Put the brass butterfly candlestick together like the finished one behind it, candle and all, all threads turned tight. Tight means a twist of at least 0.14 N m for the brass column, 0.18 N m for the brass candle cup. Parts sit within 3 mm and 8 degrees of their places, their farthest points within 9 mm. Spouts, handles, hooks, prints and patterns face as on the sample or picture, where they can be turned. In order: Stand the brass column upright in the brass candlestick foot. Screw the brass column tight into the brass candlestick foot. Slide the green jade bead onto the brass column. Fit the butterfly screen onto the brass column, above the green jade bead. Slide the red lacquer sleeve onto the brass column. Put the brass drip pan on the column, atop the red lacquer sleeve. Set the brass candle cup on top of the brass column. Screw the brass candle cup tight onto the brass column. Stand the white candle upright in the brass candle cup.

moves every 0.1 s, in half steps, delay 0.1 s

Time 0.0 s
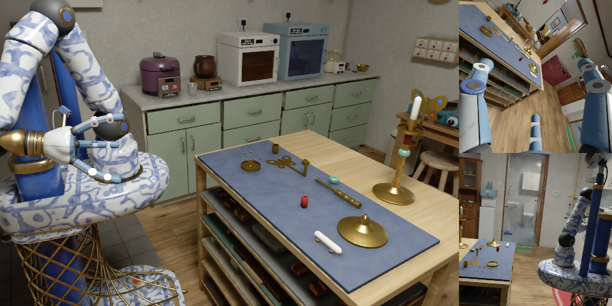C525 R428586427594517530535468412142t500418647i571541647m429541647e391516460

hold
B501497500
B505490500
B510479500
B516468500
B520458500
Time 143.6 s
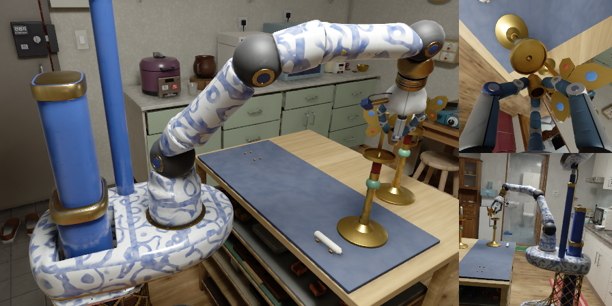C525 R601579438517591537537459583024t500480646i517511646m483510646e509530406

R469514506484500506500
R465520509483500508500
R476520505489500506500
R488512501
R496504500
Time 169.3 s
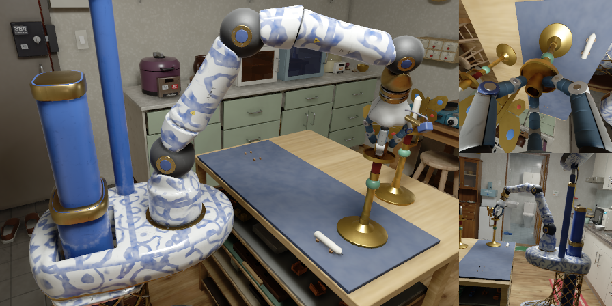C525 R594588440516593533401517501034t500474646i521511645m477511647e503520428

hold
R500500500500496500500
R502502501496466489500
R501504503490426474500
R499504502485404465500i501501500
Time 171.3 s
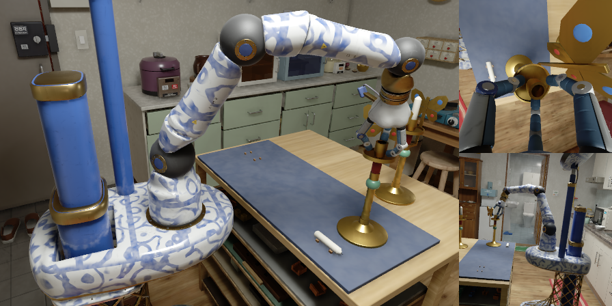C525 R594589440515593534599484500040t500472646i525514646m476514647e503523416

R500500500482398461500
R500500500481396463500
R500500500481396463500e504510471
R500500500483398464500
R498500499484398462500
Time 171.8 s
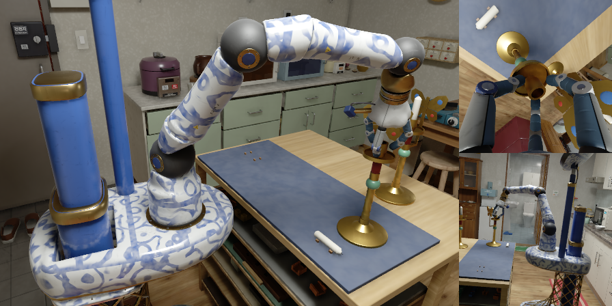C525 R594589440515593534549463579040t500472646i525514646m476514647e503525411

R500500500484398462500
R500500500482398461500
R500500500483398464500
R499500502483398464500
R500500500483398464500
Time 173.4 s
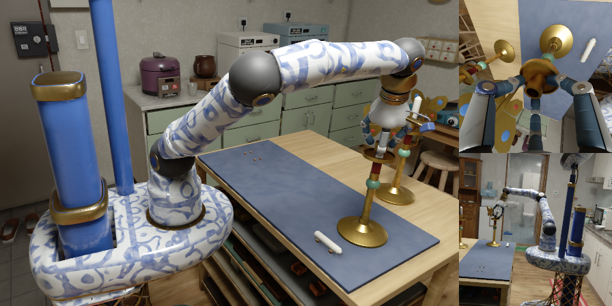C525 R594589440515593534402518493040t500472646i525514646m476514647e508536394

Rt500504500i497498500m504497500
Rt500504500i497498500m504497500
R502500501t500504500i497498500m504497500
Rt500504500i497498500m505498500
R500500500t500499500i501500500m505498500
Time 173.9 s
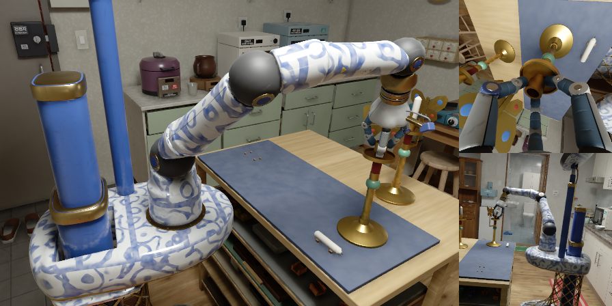C525 R594589440515593534402518493030t500477646i521512646m481511647e508536394

Rt500502499i496498499m504498498
Rt500506498i492495497m508496496
Rm507496496
Rt500506498
hold
R500500500502516505500
R500500500509554519500
R500500500513586530500
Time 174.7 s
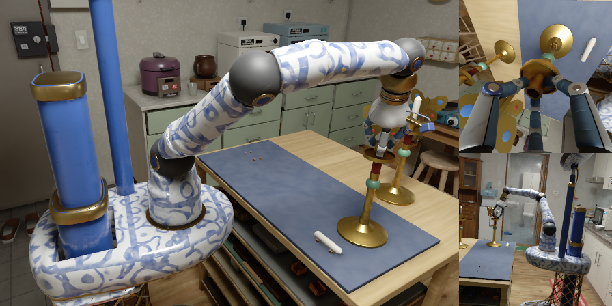C525 R594589440515593534401517497027t500479646i520511646m483510647e508536394

R500500500517600536500i492497497m507494496
R500500500517602536500t500506497i491497496m508493495
R500498500517602536500t500507497i489497496m509491495
R500498500517602536500t500504498i492499497m506493496
R498498499519602537500t500504499i493500498m506492496
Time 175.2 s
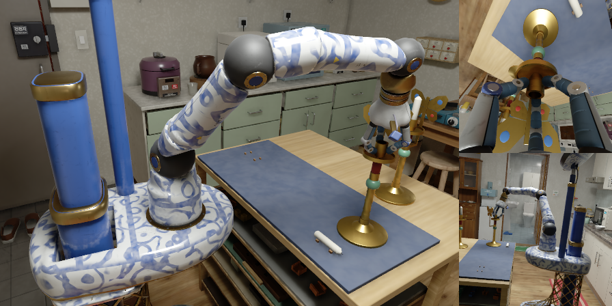C525 R594589440516593534433485573026t500480645i520510646m483511647e505530402

R498500499518602539500
R499500502518602539500i494498497m508491495
R499500502519602537500t500505499i493496497m510491495
R499502502519602537500i492495496m510491494e497492516
R499502502519602537500t500506498m511491494
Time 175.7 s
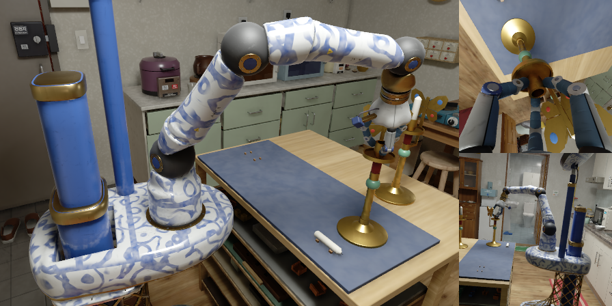C525 R594588440516593533524464590026t500480645i518512646m482510647e504525409

R499502502519602537500m510491494
R498502504519602537500i490494495
R499502502519602537500
R499502502520602539500m508492496
R499502502521602538500
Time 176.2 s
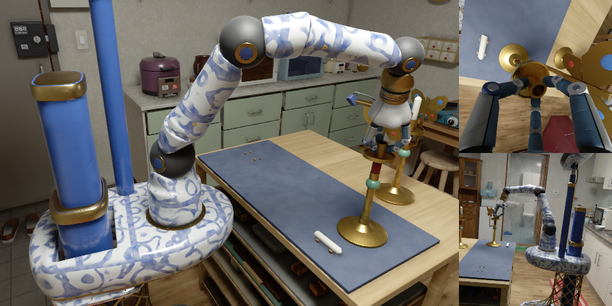C525 R594588440516593533593475526025t500479646i520511647m484509645e503523415

R498502504519602537500t500507497i488496494m505493497
R498502504519602537500
R500502504518600539500
R500502504520602539500t500508497i488498495m505492499
R500502504521602538500
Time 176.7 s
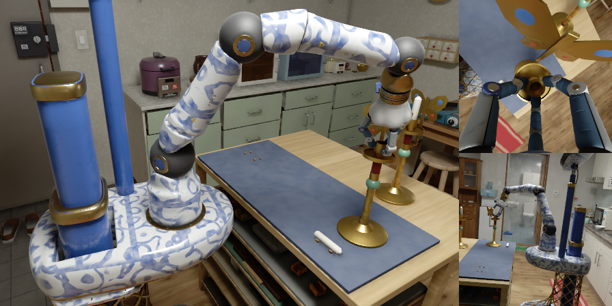C525 R594588439516593533579509439025t500478646i520509646m485510644e503522420

R500504504519602537500e500498509
R500506504519600537500
R501506503519602537500t500510496i492498497m505491498
R501504503521604538500
R501504503521602538500
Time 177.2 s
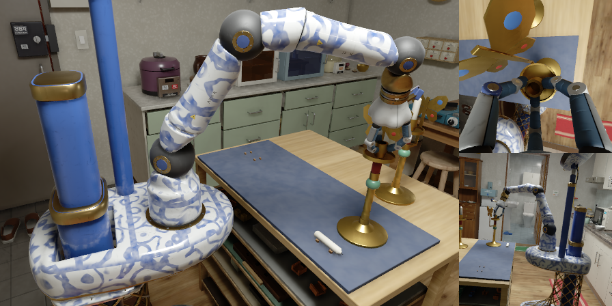C525 R594588440516593533493535406025t500477647i517510644m483509645e503521424

R501502503518600539500t500511495i495497498
R501502503518600539500
R501502503518602539500i496497499m509493495
R499502502519602537500
R501504503517588531500
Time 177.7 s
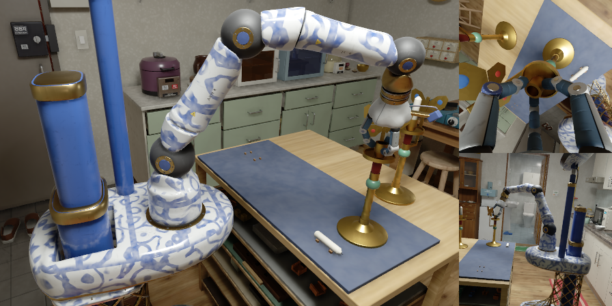C525 R594588440515593534414529458025t500478646i517511643m481508647e503521427

R502504501509550519500
R502504501503516508500
hold
Rt500508497i495496500m511492494
R500500500500500500500
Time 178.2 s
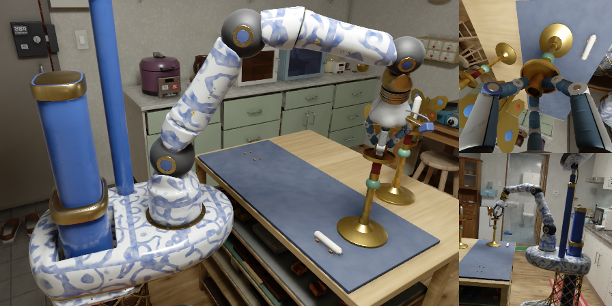C525 R594588440515593533401517499025t500479646i517510644m481508647e504521429

hold
hold
hold
R500500500500500500500
hold
hold
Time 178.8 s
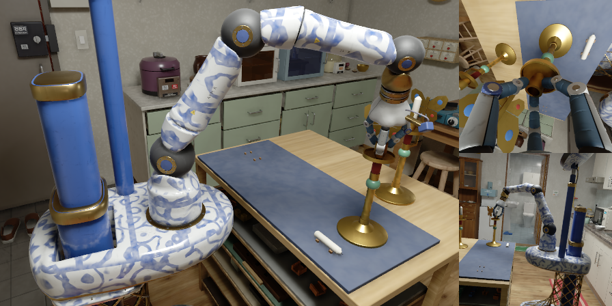C525 R594588440515593532401516499025t500479646i518510645m481508647e503521429

hold
Rt500507497i496498499m509495495
Rt500503499i499499500m504498499
Rt500499500i501500500m499500500
Ri501500500m499500500
Rt500498500i502501500m498501499
Rt500498500i502501500m498501499
Rt500495500i505502501m495503500
Ri505503501m496504500
Rm497504500
hold
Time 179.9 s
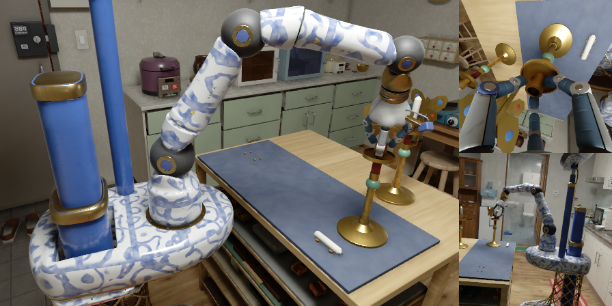C525 R594588440515593533401517499037t500473646i522513646m476511647e503521429

R500500500501494498500i501501501
R500502500496460485500m500501500
R500504500489424471500
R500504500485402465500
R500502500483400464500
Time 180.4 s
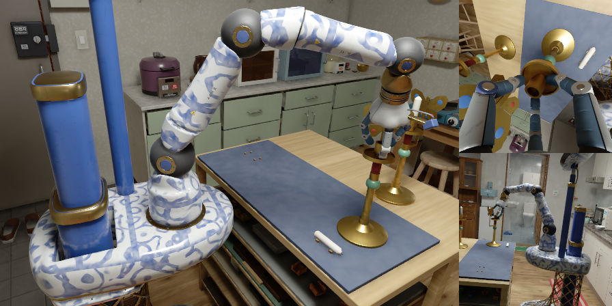C525 R594589440516593534408526472041t500472646i525514647m475514647e503521428

R500500500484400462500
R500500500482398461500
R500500500482398461500
R502500501483398464500
R500500500483398464500e500504480
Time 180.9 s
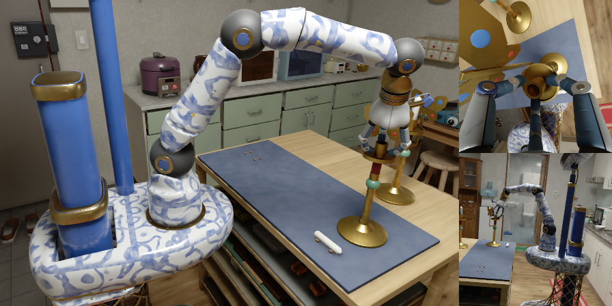C525 R594589440516593534478537410041t500472646i525514647m475514647e503521425

R500500500484398462500
R500500500484398462500
R499498502482398461500
R500498500482398461500
R498500499483398464500
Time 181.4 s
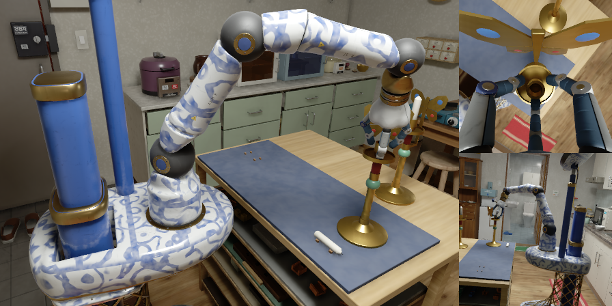C525 R594589440515593534568515429041t500472646i525514647m475514647e503522421

R500500500483398464500
R500500500483400464500e502506477
R500500500484398462500
R500500500484398462500
R500500500483398464500
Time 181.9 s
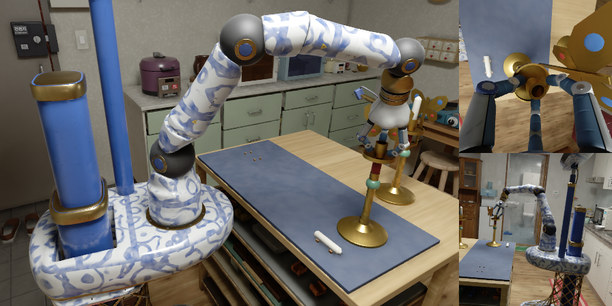C525 R594589440515593534597480512041t500472646i525514647m475514647e503523416

R500500500481400463500
R500500500482398461500
R500500500484398462500
R500500500483398464500
R500500500483400464500e504514471
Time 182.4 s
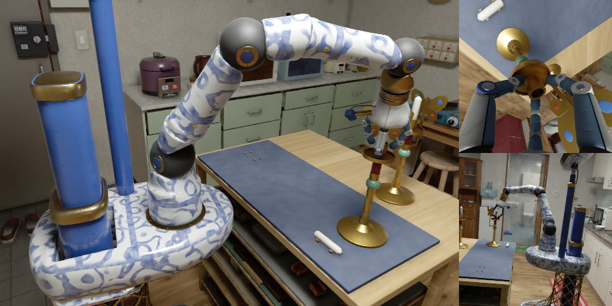C525 R594589440516593534538462584041t500472646i525514647m475514647e503524411

R499500502483398464500
R500500500483398464500
R500500500484398462500
R500500500484400462500
R500500500484398462500
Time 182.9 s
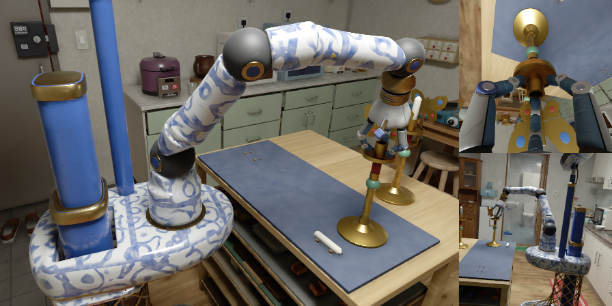C525 R594589440515593534446479581041t500472646i525514647m475514647e505528404

R500500500481398463500
R500500500483398464500
R500500500485402465500
R500500500491436476500
R500500500496474489500
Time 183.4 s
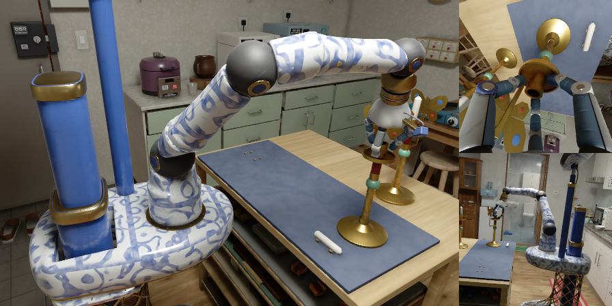C525 R594589440515593534401514506041t500472646i525514647m475514647e507533398

hold
R500500500
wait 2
Rt500502500i498499500m502499500
Rt500504500i496497500m505497500
R499500502t500504500i496497500
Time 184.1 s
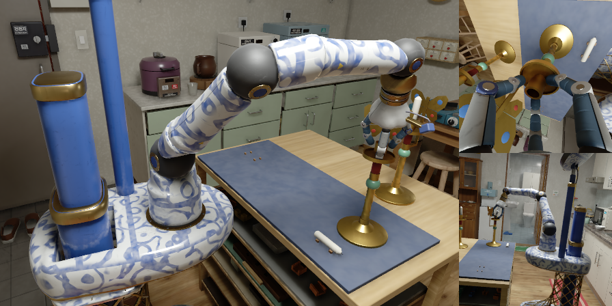C525 R594589440515593534402518494039t500473646i524514647m476514647e506534397

Rt500504500i495497500m505497500
Rt500504500i495497500m505497500
R500500500t500504500i499500500m505497500
Rt500499500i500500499m505497500
Rt500502499i495497498m503498498
Rt500505498i490494496m506497496
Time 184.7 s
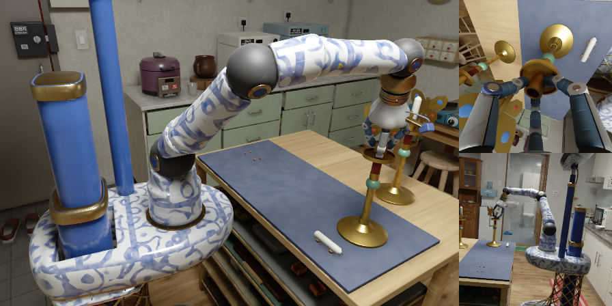C525 R594589440515593534402518494029t500477647i521512647m483510648e506533397

Rt500507497i489494496m507496496
hold
Rt500506498
R500500500499504502500
R500500500505538513500
R499500502512576527500
R499498502518598534500e493482521
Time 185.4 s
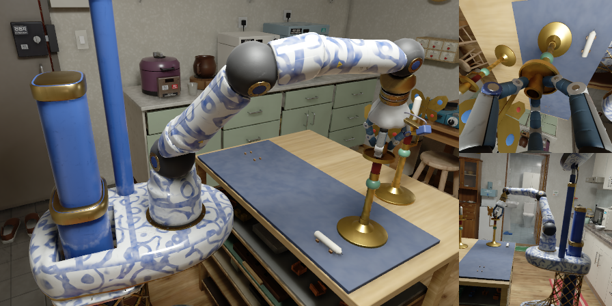C525 R594589440515593534401512512027t500479646i520510647m483510647e506533398

R500498500519602537500t500506498i490496496m509494496
R500500500519602537500t500505498i490497497m507494496
R500498500516602538500i490498497
R498498499518604539500i490499497m507492496
R498500499518602539500
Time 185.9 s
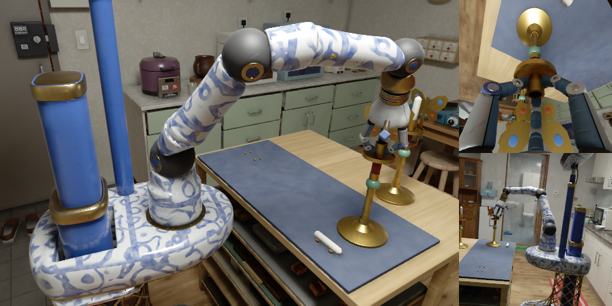C525 R594589440515593534451477584026t500479646i519509647m483512647e504528404

R497500501518604539500t500505498i491497496m509491494
R499502502518602539500t500506498i491495496m511490493
R499502502519604537500t500507498i490494495m512490493
R499502502519604537500
R499502502519602537500m511490494
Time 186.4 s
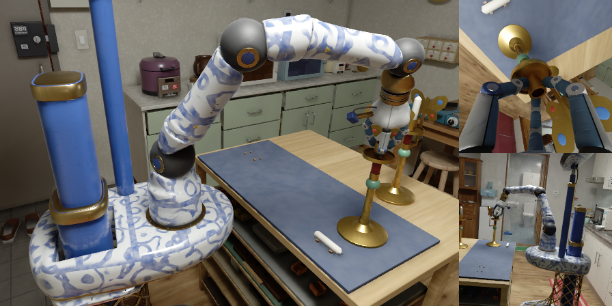C525 R594589440516593534546463581025t500480645i518511647m483511646e503524412

R499502502518602539500t500506498i489493494m510490494
R498502504518602539500
R498502504519602537500
R498502504521604538500t500507498i487495494m508491496e500496511
R498502504521602538500
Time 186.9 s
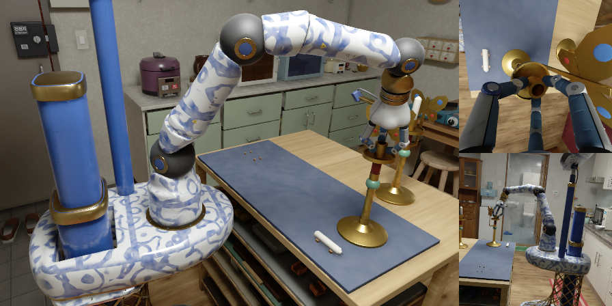C525 R594589440516593533598482503025t500479646i520509647m485510645e503522418

R498502504520602539500t500508497m506491497
R498502504518602539500i486497494
R498502504518604539500m504489498
R498504504521604538500m504488497
R500504504521602538500t500509496i486498494m504487497
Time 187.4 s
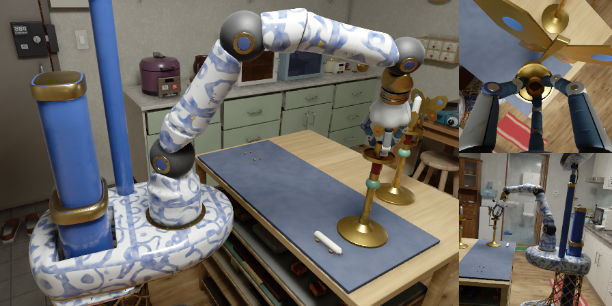C525 R594589440516593533561517423025t500478647i519509647m485512645e503521422

R499504506521600538500
R500500500499496497500i488500496
hold
hold
R499502502502498501500i492497497
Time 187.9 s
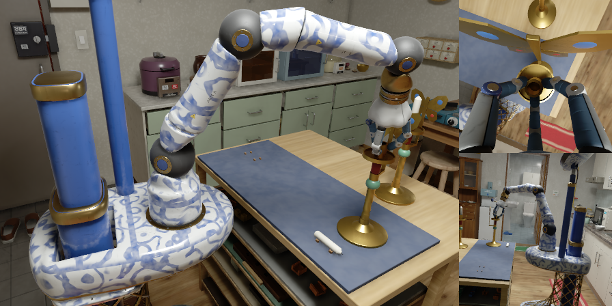C525 R594588439516593533537525411025t500477647i516510646m482509645e503521424

hold
Rt500509496i493497497m507492497
Rt500504499i497499499m503496499
Rt500499500i500501500m500500501
Ri501501500m499501500
Rt500498500i501501500m498501500
Rt500498500i501501500m498501500
Rt500496500i503502500m496502500
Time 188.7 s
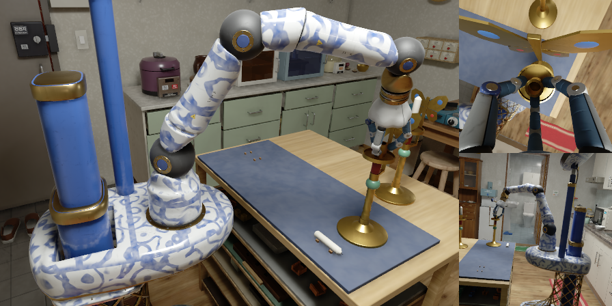C525 R594589440516593533537526411029t500475647i518511646m481510646e503521423

Ri506503500m494503501
Rm495503500
Rt500499499m497503500
Rm499502500
R500500500495474491500
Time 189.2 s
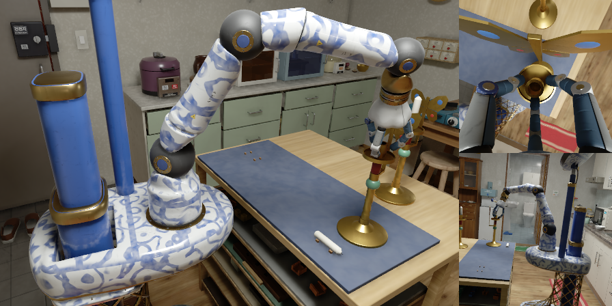C525 R594589440516593534538526411040t500471647i524514646m475513646e503521423

R500500500488436477500
R500500500483412469500
R500500500482404466500
R500500500484404467500
R500500500484404467500
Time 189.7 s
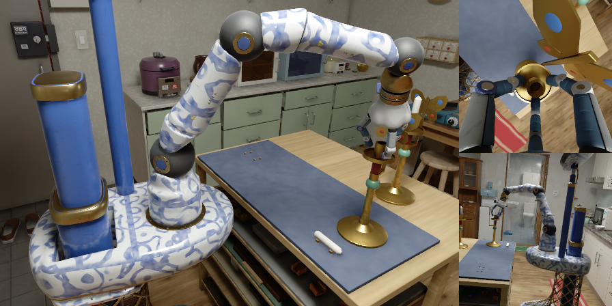C525 R594589440516593533587503450041t500471646i524514646m475514646e503521422

R500498500485404465500e499504478
R500498500485406465500
R500500500482404466500
R499502502482404466500
R500500500484404467500
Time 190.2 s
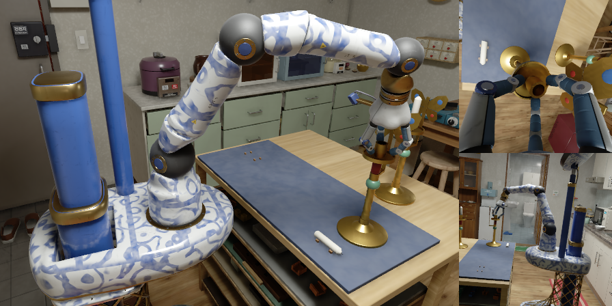C525 R594589440516593533590472535041t500471646i524514646m475514646e503522417

R501500498484406467500
R500500500489432475500
R500500500494470489500
hold
hold
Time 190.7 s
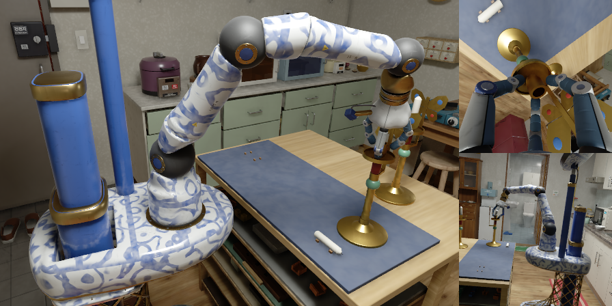C525 R594589440516593533550463579041t500471646i524514646m475514646e503523414

R499500502494500504500t500503500i498498500m503499500
R501500503487498505500t500502499i497498499m503498499
R502500505474494508500t500505499i493495498m507496498
R501500507464492512500t500499500i500499500m500500501
R501498507461492513500t500502499i497498499m503498499
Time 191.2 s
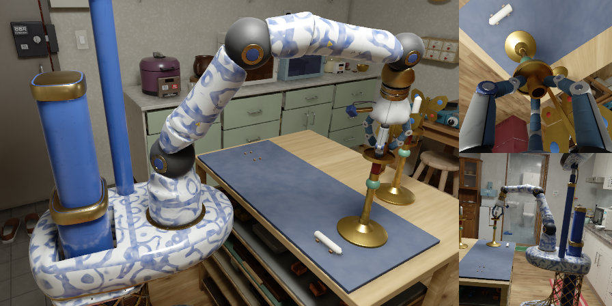C525 R594589440511597521549476584033t500474646i520512645m479512645e505524416

R502500505467494511500t500506499i494497498m506496498
R503500503474496508500t500509498i491495496m509495496
R501500503484498506500
R500500500492498503500t500496502i504503502m496503502
Rt500494502i505504503m495504503
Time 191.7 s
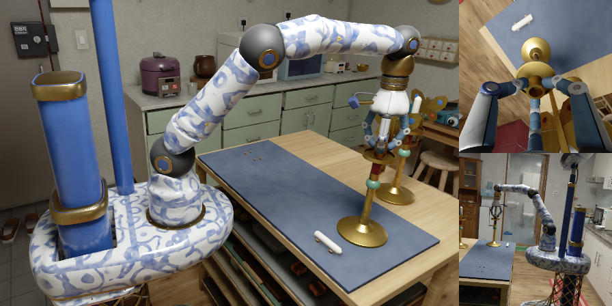C525 R595589440502600499546500589026t500479645i519510645m482510645e513528425

Rt500494502m494504503
Rt500498501m497502501
Ri500500499m500500499
Ri499499499m501499499
Rt500501499
hold
Rt500504499i498499500m502499500
R499500502502500501500t500505500i496498500m504498500
R499502502503500503500i496498500m504498500
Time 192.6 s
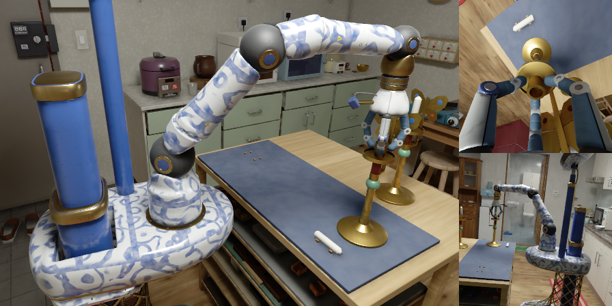C525 R595589440502600498546501589035t500475646i522513646m478513647e513528425

R500502500503500503500t500504500i496498500m504498500
R502500501t500499500i496498500m502499500
Rt500502499i497498499m503498499
Rt500509497i490494495m510494495
R500500500500512500500t500515494i484491491m517490491
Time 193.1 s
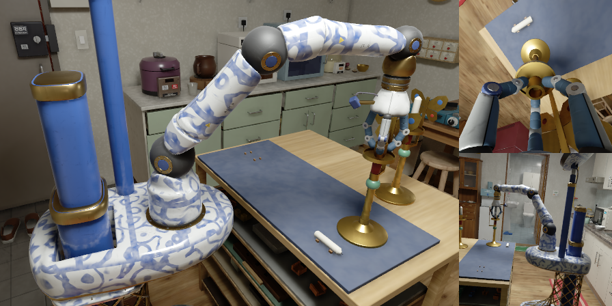C525 R594589441500600500546500589027t500478647i518510647m481511647e514529425

R500500500500526500500t500512495i487493493m513492493
R500500500501532498500
R500498500501530498500i486495493
R500498500502528501500i484495493m512490493
R500498500502526501500t500512494i482494491m513488492
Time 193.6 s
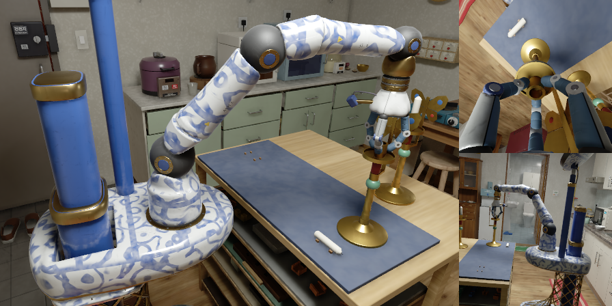C525 R594590440501600500564499577024t500480646i519508646m483512646e513528425

R500498500500522500500t500514493i480494490m515486491
R499498502500522500500i478494489m514485490
R499498502500522500500i478495489
R500498500500520500500m513484490
R500498500500520500500
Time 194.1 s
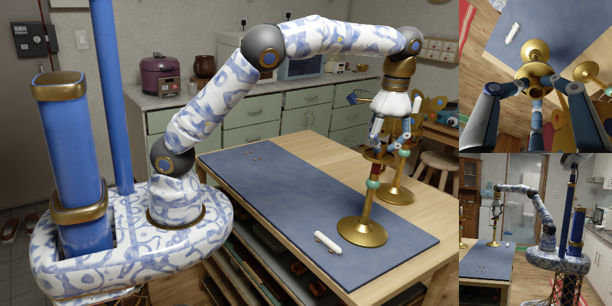C525 R594590440500600500578500563023t500481646i519507646m485513645e514528426

R500498500500522500500i477497490m512483491
R500498500500522500500
R499498502500522500500i477498489m511482491
R499498502500522500500
R500498500501522498500i476499489m511481490
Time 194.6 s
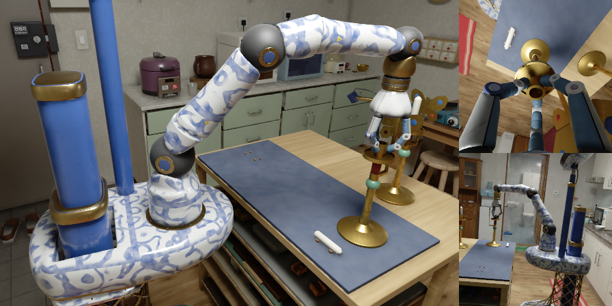C525 R594590440500600500588500548023t500481646i519507646m485513645e514528427

R500498500501522498500
R500498500500520500500i476500490m510480491e502502496
R500498500500514500500
R500498500t501514493i476501489m510479490
hold
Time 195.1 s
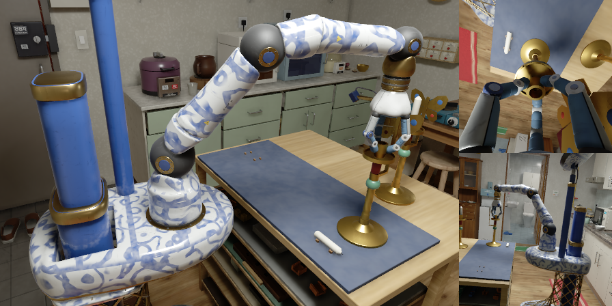C525 R594590440501600500594499535023t500481646i519507646m485513646e513528427

Rt501515493i475502489m510478490
Rt501511495i482498492m510486493
Rt500504498i494500498m503495498
Rt500499500i501500500m500501500
Rt500499500i501501500m499501500
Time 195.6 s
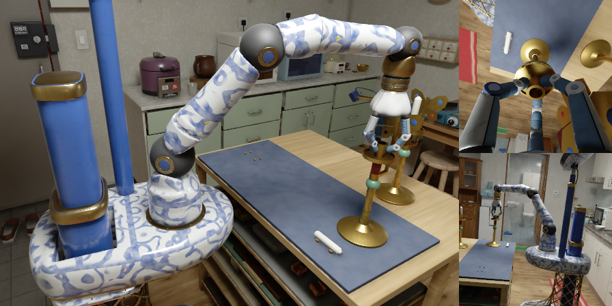C525 R594590440501600500594499535025t500480646i519507646m484513646e513527427

Rt500498500i501501500m498500500
Rt500498500i501502500m498500500
Rt500495500i504504500m495501500
Rt500495500i503505500m494501500
hold
Ri501503500m497500500
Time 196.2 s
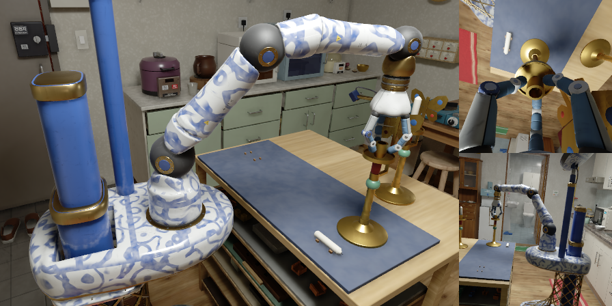C525 R594589441501600500594499534035t500474646i523510646m480515646e513527427

Ri501502501m498499501
hold
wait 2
R500484500
R499466497
R493448490502500501500
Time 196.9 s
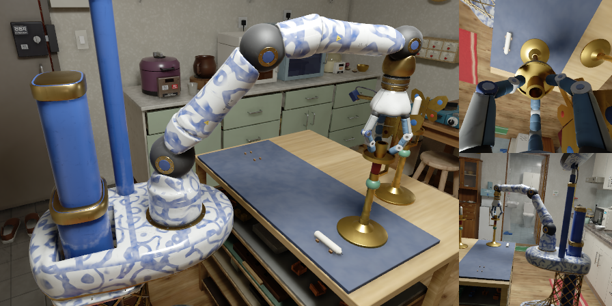C525 R595588441501600500594499534040t500472646i525514647m476514647e513527427

R486444478505498504500
R468462449511496509500
R452488422519494513500
R439512405524492515500
R441532406528492517500
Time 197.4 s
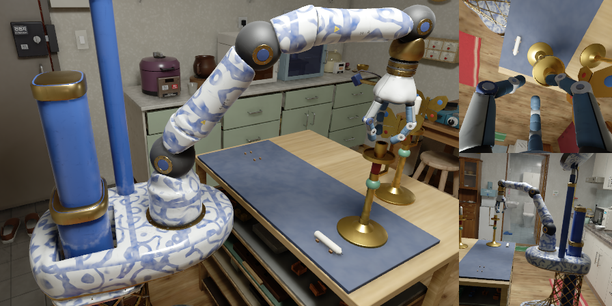C525 R588579431495600508593501536040t500472646i525514647m476514647e510526422

R457566429529492517500
R476594455528492517500
R490610478526492516500
R497610492522494514500
R501612498521494512500e540554454
